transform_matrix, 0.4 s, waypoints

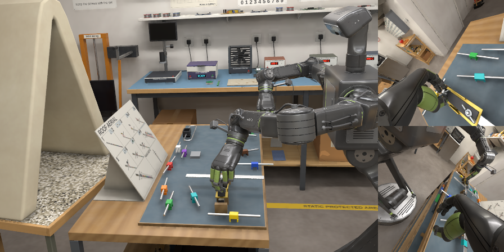R 297 -255 125, -1 0 -100, -1 100 0, 32, tips 15 23 124, 24 71 125, 7 71 126, -10 40 66, -21 39 59. L 472 275 95, 0 0 -100, -50 -87 0, 16, tips 15 -32 124, 24 -62 125, 6 -62 125, -9 -40 66, -22 -39 60. Base. Camera 379 1431 683, 15 -94 -31, -99 -14 -5
right matrix: -1.000 -0.008 -0.005 0.297 -0.008 1.000 0.004 -0.255 0.005 0.004 -1.000 0.125; gripper: 0.032; thumb: 0.015 0.023 0.124; index: 0.024 0.071 0.125; middle: 0.007 0.071 0.126; ring: -0.010 0.040 0.066; little: -0.021 0.039 0.059
left matrix: 0.866 -0.500 0.003 0.472 -0.500 -0.866 -0.002 0.275 0.003 0.001 -1.000 0.095; gripper: 0.016; thumb: 0.015 -0.032 0.124; index: 0.024 -0.062 0.125; middle: 0.006 -0.062 0.125; ring: -0.009 -0.040 0.066; little: -0.022 -0.039 0.060
base: 0.000 0.000 0.000

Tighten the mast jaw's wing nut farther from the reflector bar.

right matrix: -1.000 -0.008 -0.005 0.298 -0.008 1.000 0.004 -0.255 0.005 0.004 -1.000 0.125; gripper: 0.033; thumb: 0.015 0.024 0.124; ring: -0.010 0.040 0.065
left matrix: 0.730 -0.684 0.000 0.473 -0.684 -0.730 -0.001 0.275 0.001 0.001 -1.000 0.093; gripper: 0.008; thumb: 0.016 -0.035 0.123; index: 0.023 -0.060 0.125; middle: 0.006 -0.060 0.124; ring: -0.010 -0.040 0.065; little: -0.021 -0.039 0.059
